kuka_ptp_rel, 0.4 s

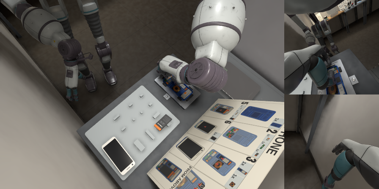R joints -12 12 -29 105 -38 -66 78, 337 -122 573, 1 1 -100, 82 -57 0, 119, tips 21 -14 152, 30 130 154, 6 130 155. L joints 71 45 -77 82 101 -101 -118, 575 287 862, -5 8 -100, 91 41 -1, 11, tips 24 -36 133, 26 -80 135, 9 -54 92. Torso joints 549. Base. Camera 832 25 1482, -33 19 -93, 38 92 5

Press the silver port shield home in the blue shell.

L: PTP_REL {A1 1.37, A2 1.09, A3 0.40, A4 1.81, A5 0.79, A6 -0.35, A7 0.74}
L: GRIP(35.4)
L: SET_thumb({thumb_x -1.6, thumb_y 13.3, thumb_z 7.7})
L: SET_index({index_x -3.6, index_y -13.0, index_z 9.0})
